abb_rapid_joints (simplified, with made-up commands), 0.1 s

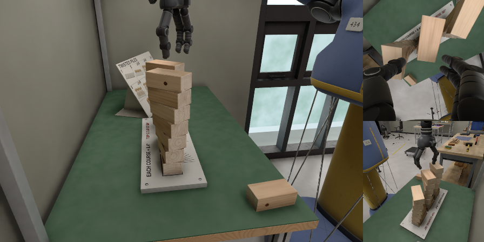R joints 129 31 -122 106 -72 29 -66, 744 -176 382, 0 0 -100, -71 -71 0, 85, tips 0 -54 177, 15 53 178, -15 53 178. Torso joints 644. Base. Camera 961 539 486, -29 -86 -43, -95 32 0
MoveAbsJ [129.3,31.4,-121.7,105.8,-72.4,28.9,-65.6], v10, fine, tool0;
g_MoveTo 85.4;
Set_thumb [0.0,-54.5,176.7];
Set_index [15.2,53.4,178.3];
Set_middle [-15.2,53.4,178.2];
Set_torso [644.0];
Set_base [0.0,0.0,0.0];

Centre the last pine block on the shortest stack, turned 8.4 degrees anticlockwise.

MoveAbsJ [129.3,28.9,-119.5,108.7,-71.2,29.2,-65.0], v300, fine, tool0;
g_MoveTo 86.0;
Set_thumb [0.0,-54.8,176.7];
Set_index [15.2,53.8,178.3];
Set_middle [-15.2,53.8,178.2];
Set_torso [645.1];
